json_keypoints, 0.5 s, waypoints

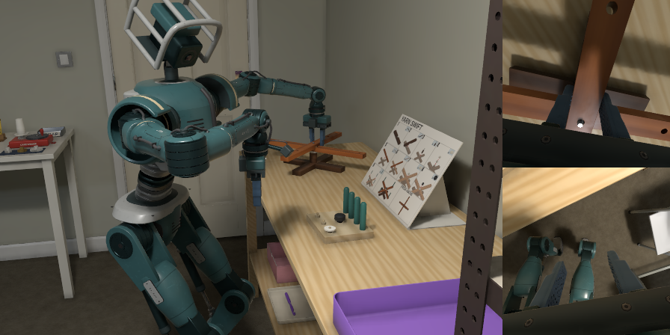R 332 -121 172, 0 1 -100, 33 -95 -1, 58. L 288 726 98, 1 2 -100, 97 -26 1, 35. Base. Camera 781 -1296 659, -35 89 -31, 93 36 -3
{"right": {"points": [331.8, -121.9, 291.8, 319.2, -84.5, 172.0, 344.5, -157.9, 171.6]}, "left": {"points": [286.8, 723.4, 217.5, 315.1, 719.2, 97.7, 261.6, 733.6, 97.3]}, "base": [0.0, 0.0, 0.000]}

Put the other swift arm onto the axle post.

{"right": {"points": [331.8, -122.0, 291.7, 319.3, -84.7, 171.9, 344.6, -158.0, 171.6]}, "left": {"points": [286.7, 723.4, 215.9, 298.1, 723.8, 96.1, 278.5, 728.9, 95.9]}}
